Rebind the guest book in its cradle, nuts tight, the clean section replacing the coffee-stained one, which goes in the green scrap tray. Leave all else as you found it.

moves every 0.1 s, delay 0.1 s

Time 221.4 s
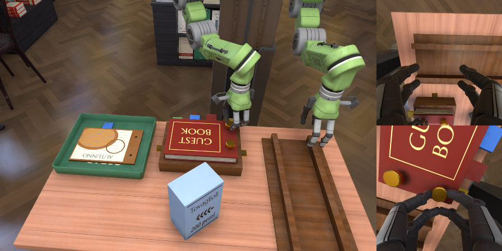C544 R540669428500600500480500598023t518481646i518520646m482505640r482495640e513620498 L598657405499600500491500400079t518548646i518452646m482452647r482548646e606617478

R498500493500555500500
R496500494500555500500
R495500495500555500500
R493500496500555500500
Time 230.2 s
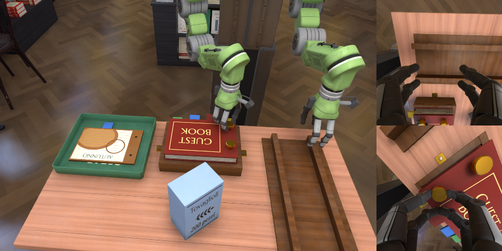C544 R533669430500600500437500423023t519481645i518520645m482503640r482494641e512633499 L598657405499600500491500400079t518548646i518452646m482452647r482548646e606617478

Rt499527487i501462479m500477485r500524485
Rt500510497i501485495m500491496r500509496
Rt501500500i500500501m500500501r500500501
R499500501t501499500i500501500m500501500r500499500
Rt501498500i500501500m500501500r500499500
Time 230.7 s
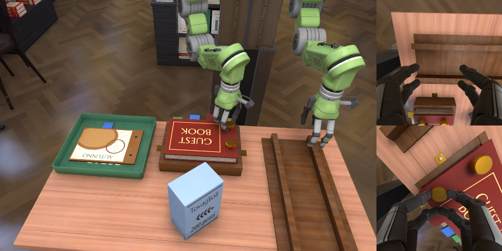C544 R533669430500600500437500423026t519479646i518521646m482505642r482492642e512633499 L599657405499600500491500400079t518548646i518452646m482452647r482548646e606617478

Rt500498499i500501499m500501499r500499499
Rt500495500i500505500m500508501r500492501
Rt499492500i500508500m500517503r500486503
R500499501t499494501i500506501m500518505r500485504
Rt499498501i500503501m500515504r500488504
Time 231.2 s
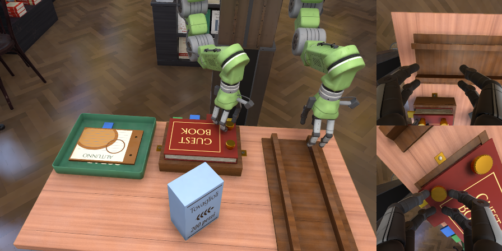C544 R532669430500600500437500423039t519472646i518527646m482515643r482483644e512633499 L598657405499600500491500400079t518548646i518452646m482452647r482548646e606617478

R500499501500496500500m500509502r500492502
R501497497500477500500
R502496493500456500500
R504496494500447500500m500502500
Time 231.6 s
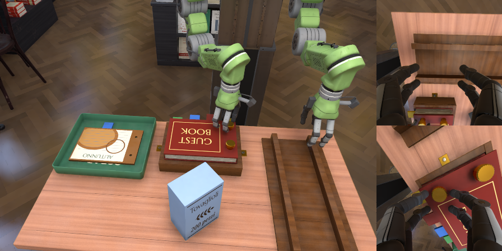C544 R533668429500600500457500410041t518472647i518529647m482527646r482473646e512632498 L598657405499600500491500400079t518548646i518452646m482452647r482548646e606617478

R505496496500446500500
R504497497500445500500
R502498498500445500500
R502499499500445500500
